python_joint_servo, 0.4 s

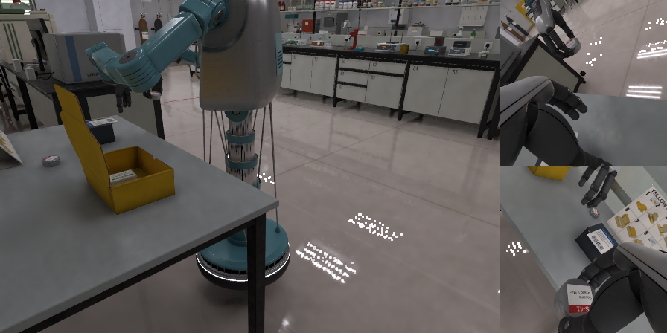R joints 35 27 -40 106 57 -77 -23, 428 -80 941, 0 0 -100, 34 94 0, 46, tips 16 15 124, 22 76 125, 4 76 126. L joints 35 53 -41 111 81 -67 -37, 406 201 953, 0 0 -100, -27 96 0, 73, tips 15 -3 125, 21 -91 126, 4 -91 126. Torso joints 383. Base. Camera -330 1307 1247, 20 -89 -41, -98 -21 -1
right.servo_j([0.618, 0.480, -0.700, 1.857, 0.999, -1.336, -0.399])
right.gripper.move(0.046)
right.move_thumb(0.016, 0.015, 0.124)
right.move_index(0.022, 0.076, 0.125)
right.move_middle(0.004, 0.076, 0.126)
left.servo_j([0.617, 0.924, -0.712, 1.930, 1.414, -1.166, -0.642])
left.gripper.move(0.073)
left.move_thumb(0.015, -0.003, 0.125)
left.move_index(0.021, -0.091, 0.126)
left.move_middle(0.004, -0.091, 0.126)
torso.move(0.383)
base.move(0.000, 0.000, 0.000)

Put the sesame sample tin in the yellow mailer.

right.servo_j([0.616, 0.482, -0.698, 1.861, 0.999, -1.334, -0.399])
right.gripper.move(0.031)
right.move_thumb(0.018, 0.042, 0.118)
right.move_index(0.020, 0.059, 0.121)
right.move_middle(0.005, 0.064, 0.122)
left.servo_j([0.618, 0.923, -0.713, 1.931, 1.412, -1.167, -0.639])
left.move_thumb(0.015, -0.002, 0.125)
left.move_index(0.021, -0.091, 0.125)
base.move(0.004, 0.062, 0.257)
